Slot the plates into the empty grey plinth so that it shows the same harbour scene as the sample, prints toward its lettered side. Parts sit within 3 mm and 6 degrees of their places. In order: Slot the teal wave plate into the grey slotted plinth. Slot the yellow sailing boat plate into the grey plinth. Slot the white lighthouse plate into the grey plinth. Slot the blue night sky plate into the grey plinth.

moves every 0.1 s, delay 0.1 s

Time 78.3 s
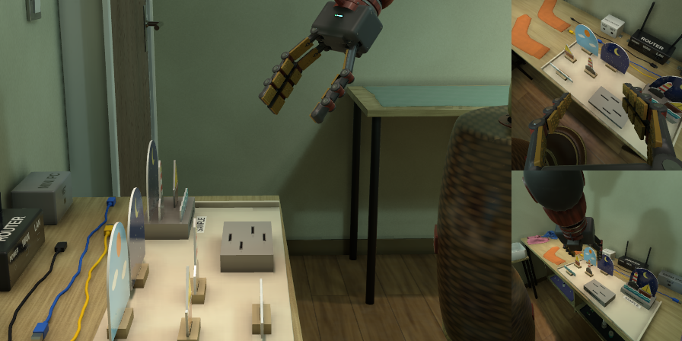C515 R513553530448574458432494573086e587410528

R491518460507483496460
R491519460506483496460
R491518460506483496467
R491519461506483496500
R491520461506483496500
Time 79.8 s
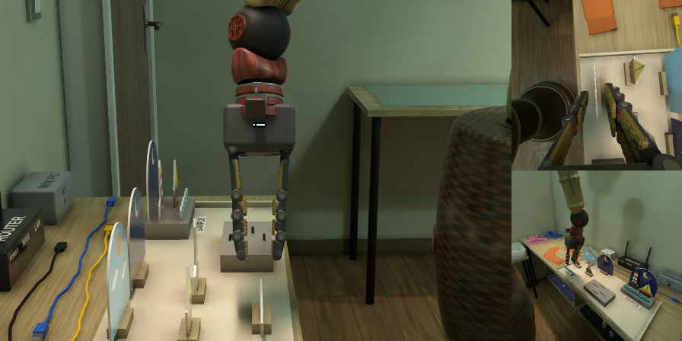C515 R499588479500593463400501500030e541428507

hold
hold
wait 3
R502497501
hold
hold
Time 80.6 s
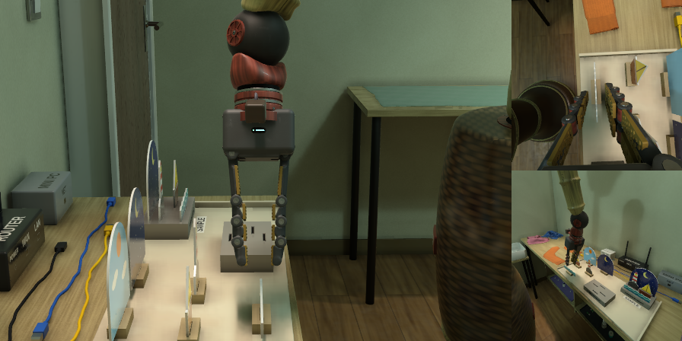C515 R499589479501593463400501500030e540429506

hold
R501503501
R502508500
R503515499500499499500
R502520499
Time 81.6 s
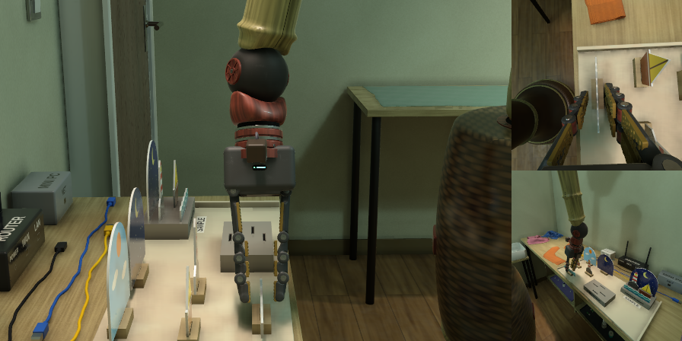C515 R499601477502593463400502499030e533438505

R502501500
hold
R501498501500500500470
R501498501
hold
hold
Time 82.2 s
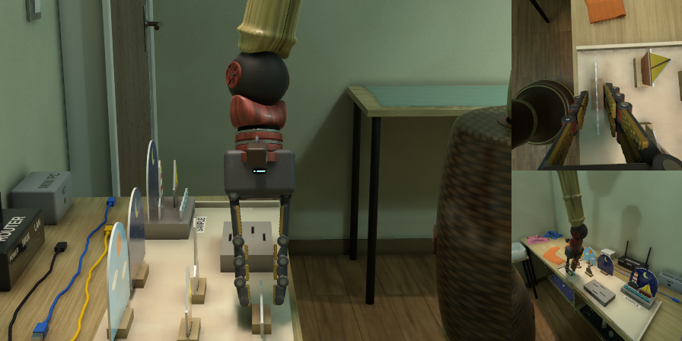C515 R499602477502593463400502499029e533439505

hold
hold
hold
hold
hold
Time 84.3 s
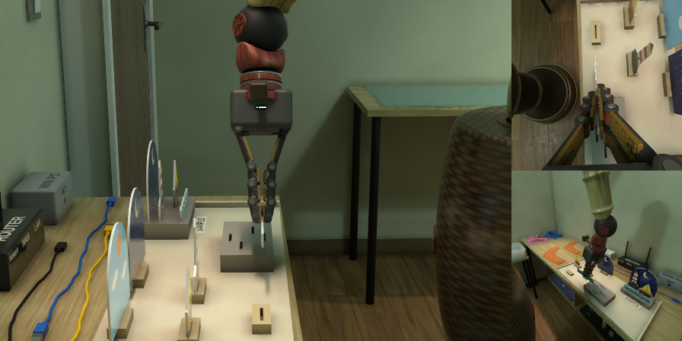C515 R500589521501592462400500499002e541430533

R501508542
R501509528
R500509515
R501505505
R500501501
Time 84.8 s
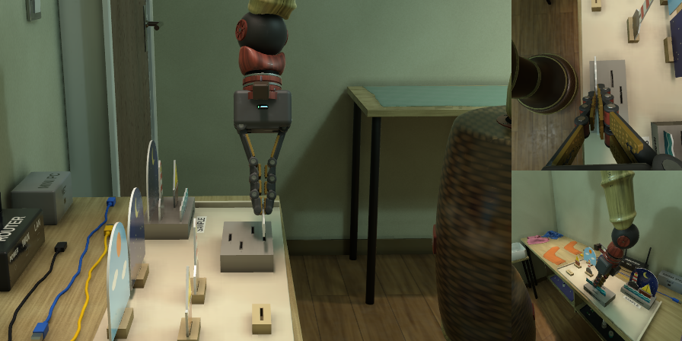C515 R501593539501593462400500499002e540435544

R500498500
hold
hold
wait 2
R500499499
hold
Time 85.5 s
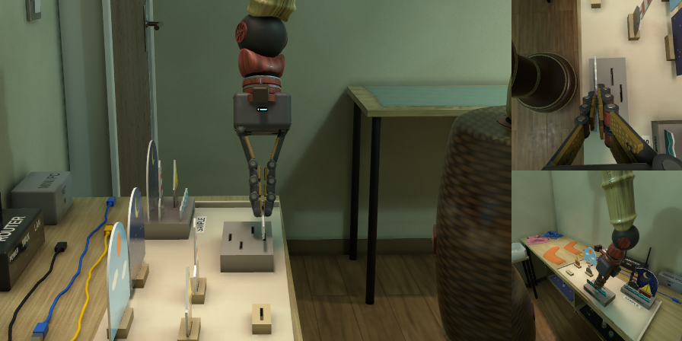C515 R501593540501593463400500499002e540435545

hold
hold
R503499500500501500500
R504500500
R503501500
R501501500
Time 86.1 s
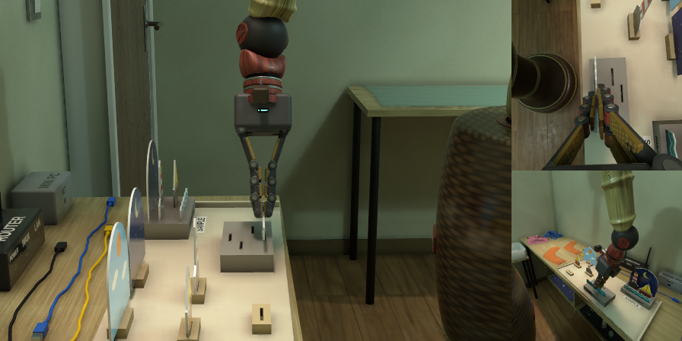C515 R501594540500593463400500500002e540435545

R501503500
R501504500
R502506499
R501506500
R502507499
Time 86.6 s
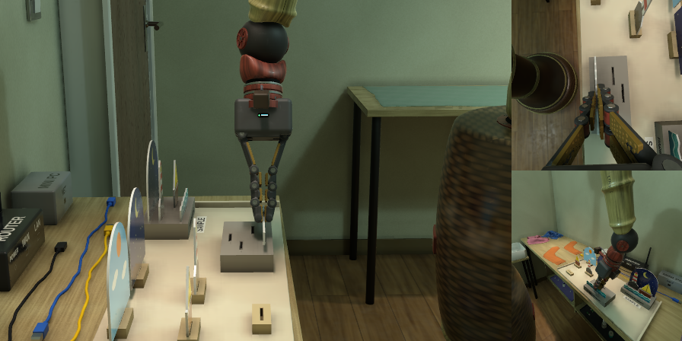C515 R501596540500593463400500500002e539437545

R501505500
R501502500501500500500
hold
hold
R501499500500500500524
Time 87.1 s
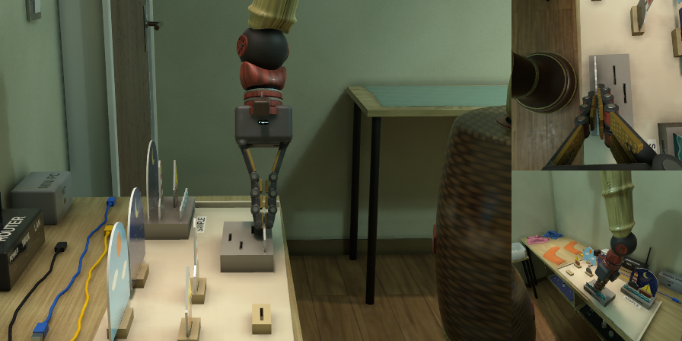C515 R502599540501593463400501500002e538439546

hold
hold
hold
hold
hold
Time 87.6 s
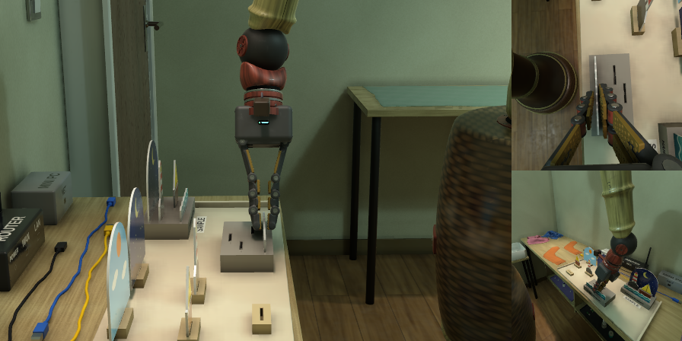C515 R502599540501593463400501500014e538439546

hold
hold
hold
hold
R500491500
R499482499
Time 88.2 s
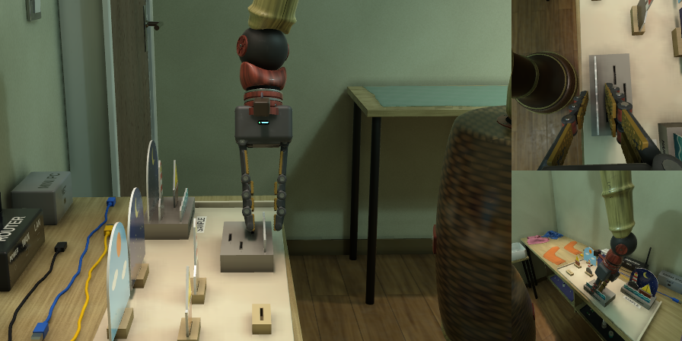C515 R502599540501593463400501500030e537439546

R496468491
R493460479
R487459466
R485466455499500500500
R483473448
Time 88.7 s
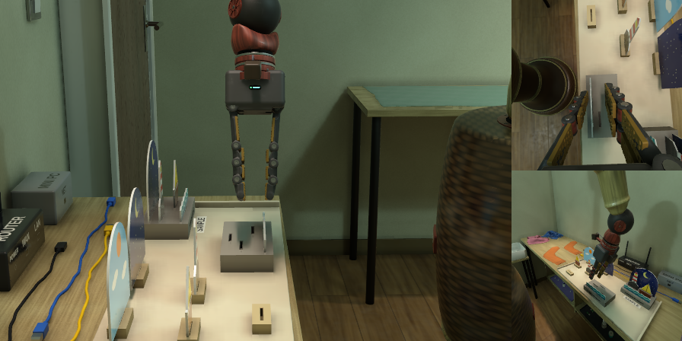C515 R497582530501593464400500500030e544428537

R482478447498500500500
R483483445
R483486445
R483488444
R482490444498500501500
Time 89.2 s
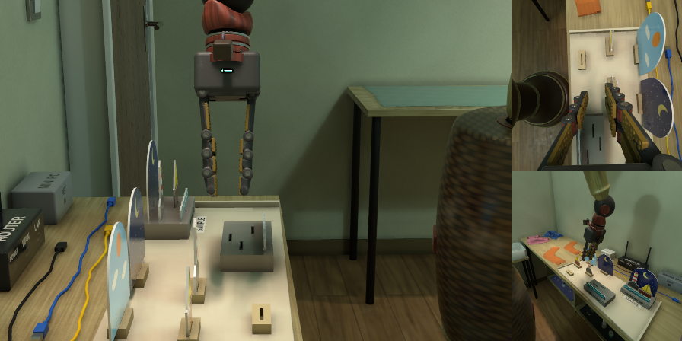C515 R488573502501593463400501500030e545422521

R483494443
R484499445
R486507451498501500500
R489514460
R494517475
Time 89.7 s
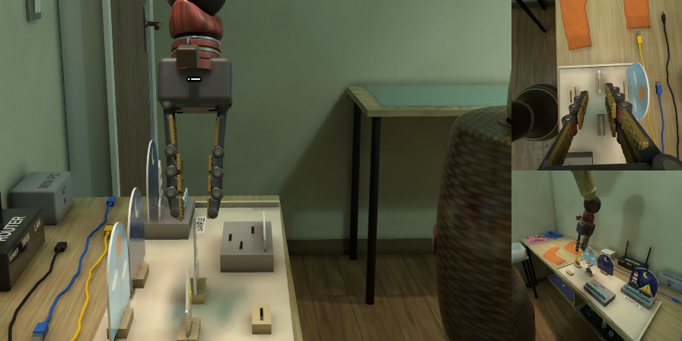C515 R478573475501593462400501500030e541424506

R498514488
R501508497499500501500
hold
hold
hold
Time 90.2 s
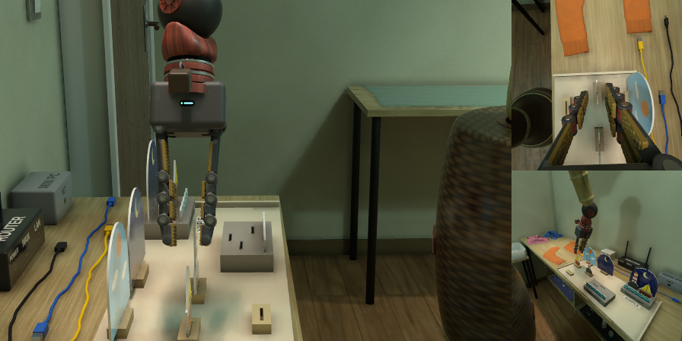C515 R477578469500592461400500500030e536429502

hold
hold
hold
R502498502
hold
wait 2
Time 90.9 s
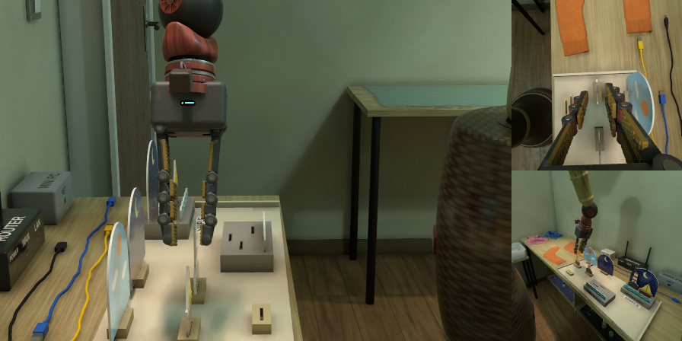C515 R477578470500592461400500500030e536429503

R501504500
R501509499
R501516498
R501520498
R502522498
R501519497
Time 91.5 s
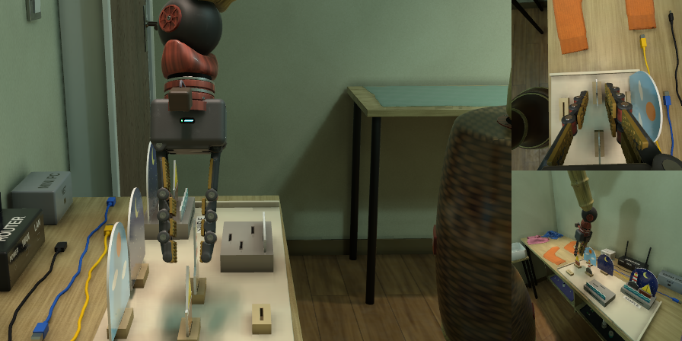C515 R477585469501592461400501500030e532433502

R501514498
R501509499
R502504500
hold
hold
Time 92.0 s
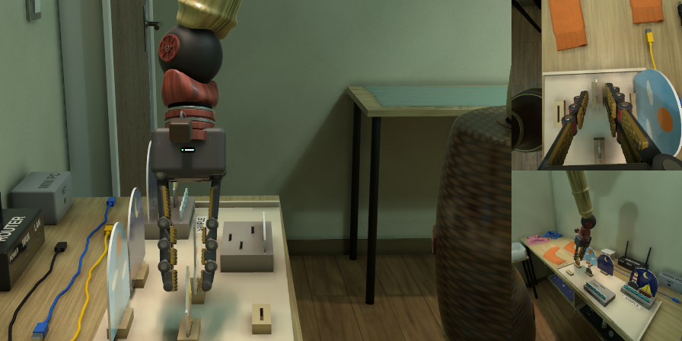C515 R477593467500592461400500500030e529438500

R501498501500500500470
hold
hold
hold
hold
hold
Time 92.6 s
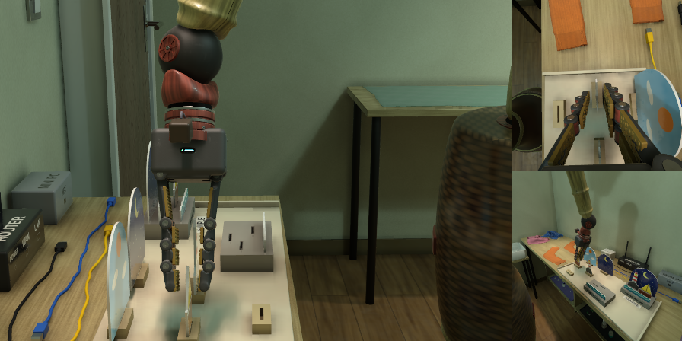C515 R477593467500592461400500500022e529438500

hold
hold
hold
hold
hold
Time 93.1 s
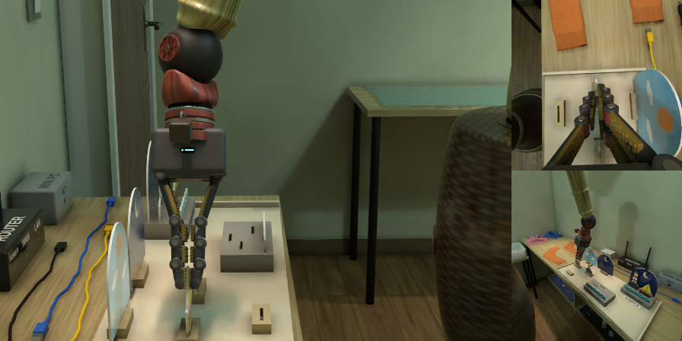C515 R477593467500592461400500500002e529438500

hold
R501493500
R501487500
R501483500
R502481502
R502474506
R503468514
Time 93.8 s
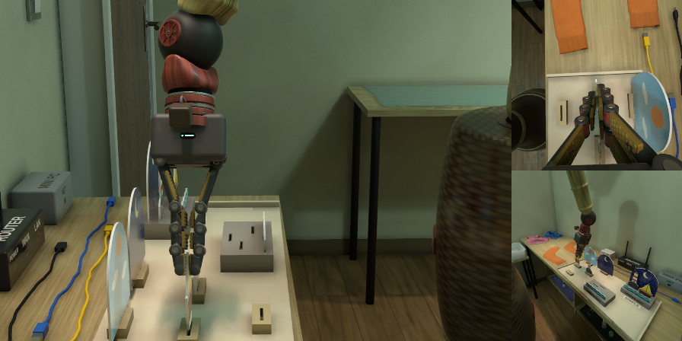C515 R477587467500592461400500500002e532434501

R508469529
R511474543
R513484553
R513491556
R513498556
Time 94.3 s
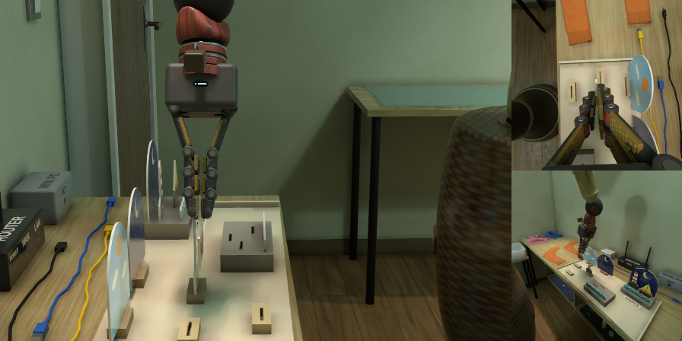C515 R481574484500592461400500500002e541425511

R513501556
R515504556
R515505557
R514507557
R513508557501499500500
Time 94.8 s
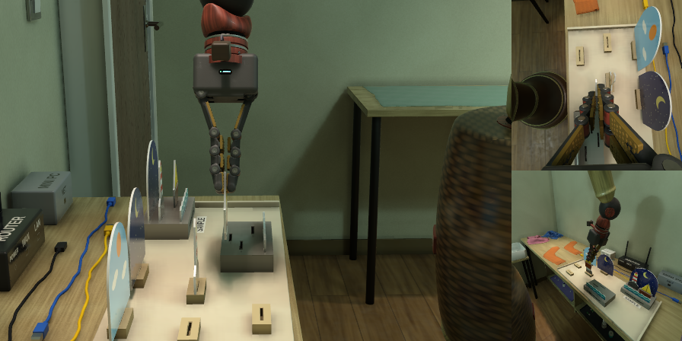C515 R488575512500592460400500500002e544424526

R513509556
R513510555
R513511549501500500500
R511512541
R508512528
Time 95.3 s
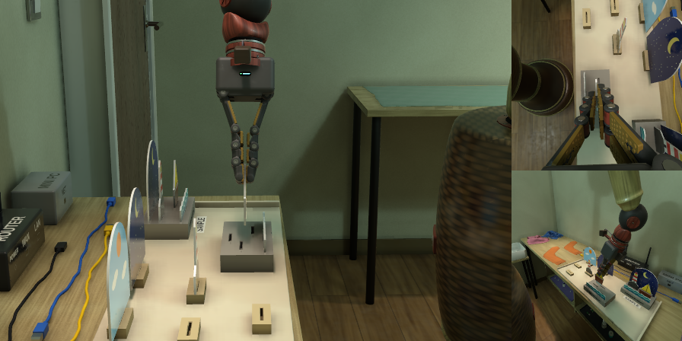C515 R495580540500592460400500500002e545428542

R504510515
R502506505
hold
hold
hold
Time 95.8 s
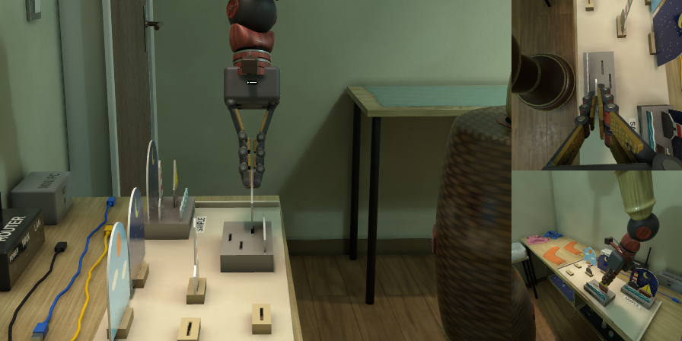C515 R497584548500592461400500500002e544431547

hold
hold
R501499499
hold
R501498499
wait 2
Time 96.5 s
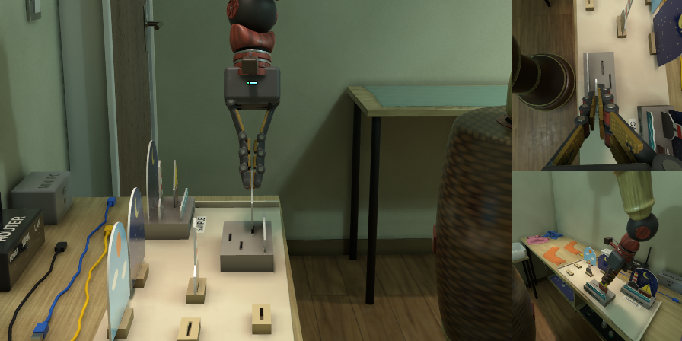C515 R497584548500592461400500500002e544431547

R501501500
R502503501
R502504501
R501504501
R501505500
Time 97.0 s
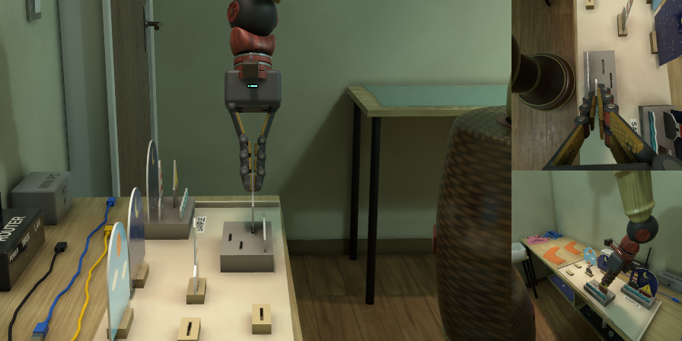C515 R497586548500592461400500500002e543432548

R501506499500499500500
R500506499501498500500
R500505500501498500500
hold
hold
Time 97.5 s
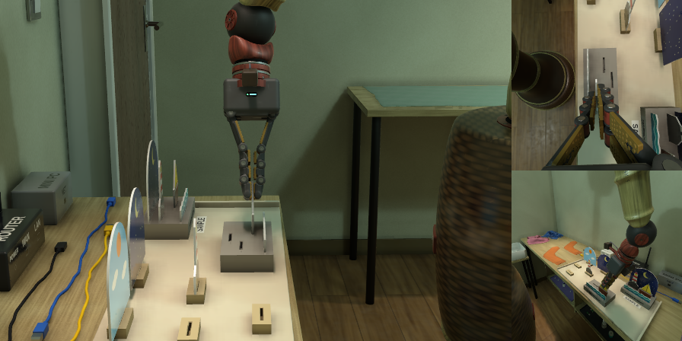C515 R497589548502592461400501498002e541435548

hold
R501499499500499500524
hold
hold
hold
hold
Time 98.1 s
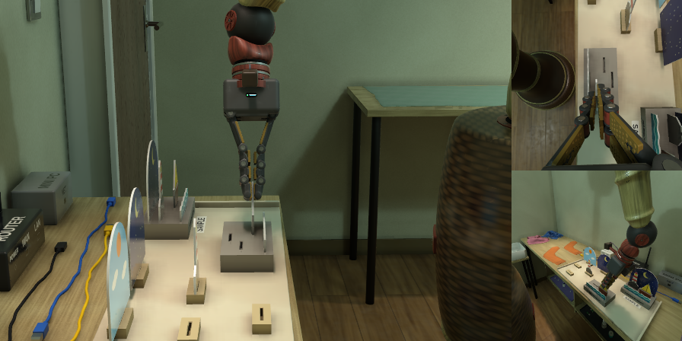C515 R497589548502592461400501497003e541435548

R501499500
hold
hold
hold
hold
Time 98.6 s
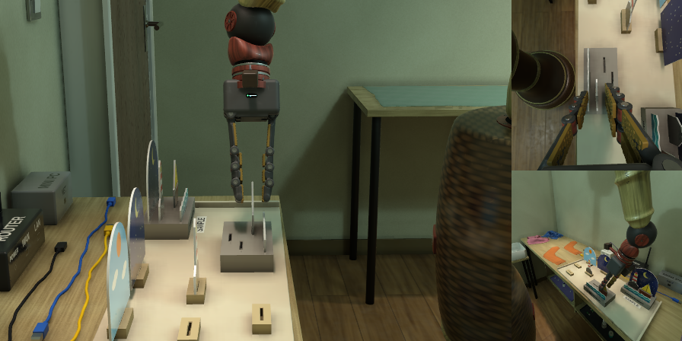C515 R497589548502592461400501497030e541435548

hold
hold
R501492500
R500484501500501500500
R498471500
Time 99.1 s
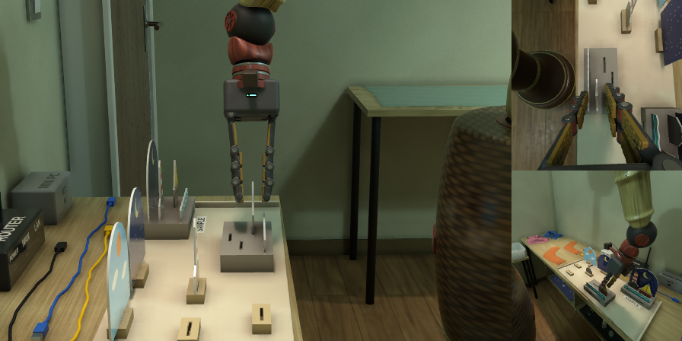C515 R497589548502592461400501497030e541435548

R496462495500502500500
R491459483
R487463470499501500500
R482474459
R481485454
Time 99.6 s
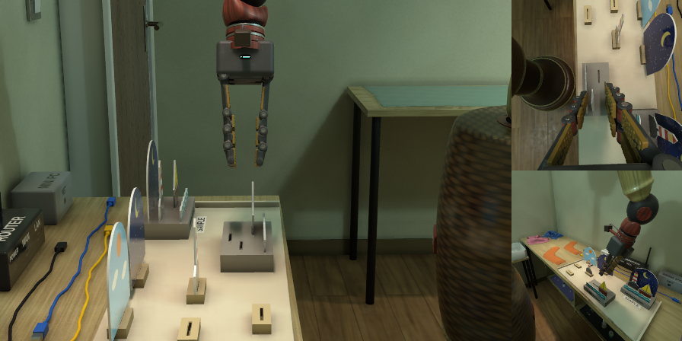C515 R494572543500592461400500499030e548424540

R481495451
R482499451
R483503450
R483504452
R485507458
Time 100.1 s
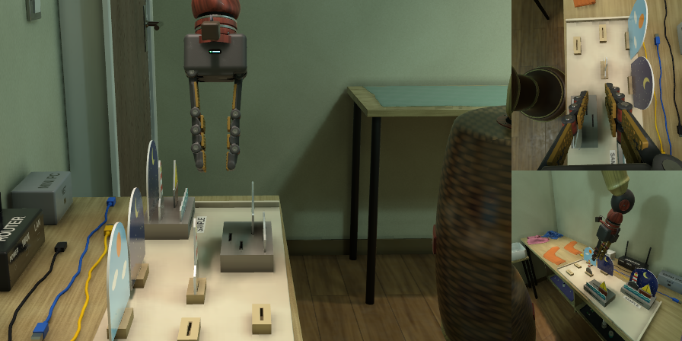C515 R483569518501592461400501499030e545423527

R488508466
R494509478
R498508489
R500504497
hold
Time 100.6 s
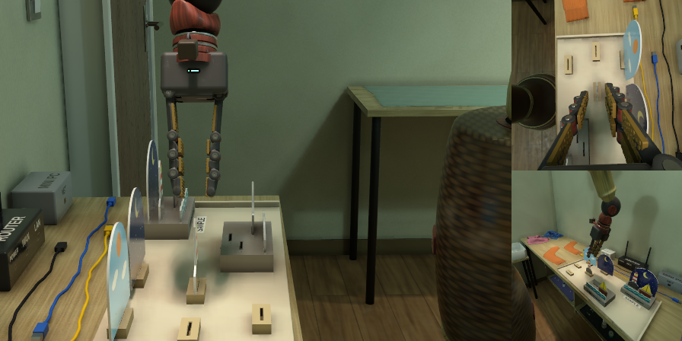C515 R477574502501592461400501499030e539426520

hold
R501499501
hold
R501499502
hold
hold
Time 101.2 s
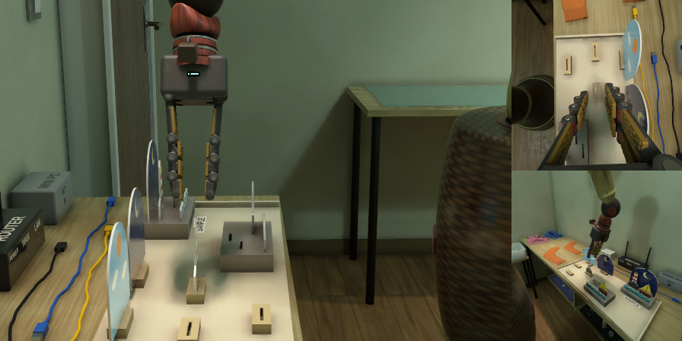C515 R477574502501592461400500499030e539427520

hold
R501504500
R502511499
R502518497
R502522496501501499500
R502523496
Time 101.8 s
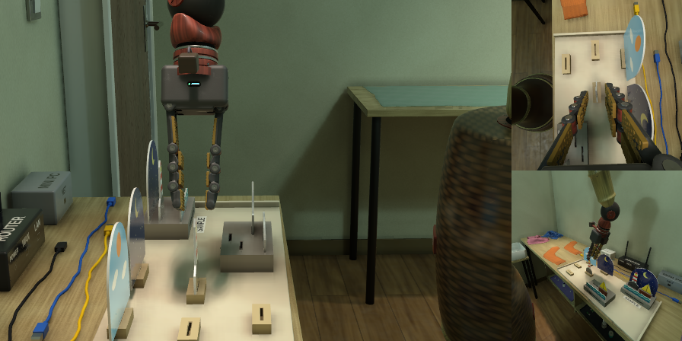C515 R477579502501592461400501499030e536430520

R502521496500500500500
R502515497
R502511499500500501500
R502505500
hold
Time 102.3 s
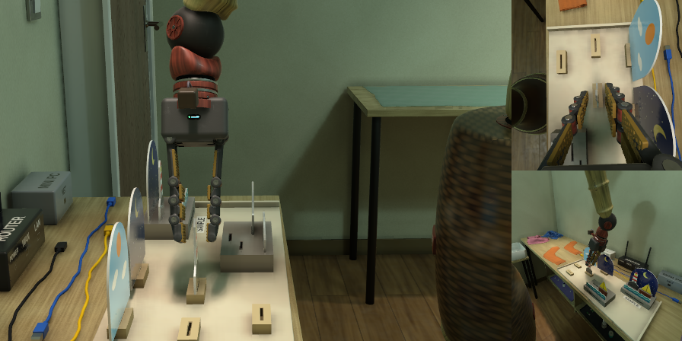C515 R477589500501592461400501500030e531436519

hold
R501498501500500500470
hold
hold
hold
hold
